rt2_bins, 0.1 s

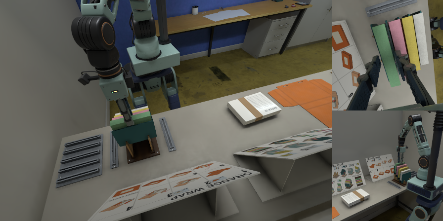R 458 -191 246, 0 0 -100, -100 8 0, 36. Base. Camera 842 -151 638, -66 17 -73, 34 94 -8

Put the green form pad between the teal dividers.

0 122 129 142 128 128 128 189 128 128 128
